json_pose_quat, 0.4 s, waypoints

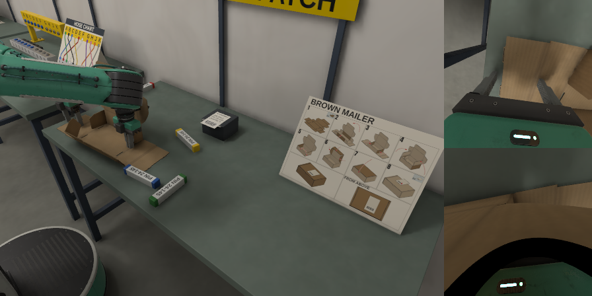R 525 -167 15, -7 -1 -100, 15 -99 0, 3. L 455 185 15, 1 -6 -100, 16 -99 6, 90. Base. Camera 34 -1159 758, 58 56 -59, 68 -73 -1
{"right": {"position": [0.525, -0.167, 0.015], "rotation": [0.002, 0.997, 0.075, -0.034], "gripper": 0.003}, "left": {"position": [0.455, 0.185, 0.015], "rotation": [0.032, 0.996, 0.078, 0.001], "gripper": 0.090}, "base": [0.000, 0.000, 0.000]}

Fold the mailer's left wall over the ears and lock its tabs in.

{"right": {"position": [0.525, -0.165, 0.005], "rotation": [0.003, 0.996, 0.077, -0.040], "gripper": 0.004}, "left": {"position": [0.462, 0.170, 0.010], "rotation": [0.028, 0.997, 0.074, -0.003]}}
